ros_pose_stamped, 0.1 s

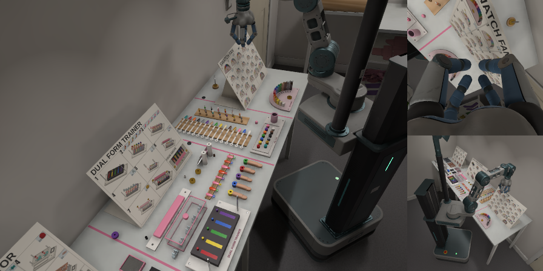R 544 246 1106, -1 0 -100, 80 -60 0, 27, tips 0 -24 157, 23 0 157, 0 22 157, -23 0 157. Base. Camera -623 930 1721, 69 -24 -68, -41 -91 -10
pose: {position: {x: 0.5438, y: 0.2461, z: 1.1062}, orientation: {x: 0.896, y: 0.444, z: -0.004, w: 0.001}}
gripper: {position: 0.0269}
thumb: {thumb_x: 0.0000, thumb_y: -0.0238, thumb_z: 0.1570}
index: {index_x: 0.0226, index_y: 0.0000, index_z: 0.1565}
middle: {middle_x: 0.0000, middle_y: 0.0221, middle_z: 0.1566}
ring: {ring_x: -0.0225, ring_y: 0.0000, ring_z: 0.1565}
base: {forward: 0.0000, left: 0.0000, turn_left: 0.000}

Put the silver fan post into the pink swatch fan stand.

pose: {position: {x: 0.5585, y: 0.2909, z: 1.1040}, orientation: {x: 0.928, y: 0.373, z: 0.000, w: 0.000}}
gripper: {position: 0.0302}
thumb: {thumb_x: 0.0000, thumb_y: -0.0249, thumb_z: 0.1574}
index: {index_x: 0.0251, index_y: 0.0000, index_z: 0.1574}
middle: {middle_x: 0.0000, middle_y: 0.0244, middle_z: 0.1575}
ring: {ring_x: -0.0250, ring_y: 0.0000, ring_z: 0.1575}
base: {forward: 0.0002, left: 0.0000, turn_left: 0.000}
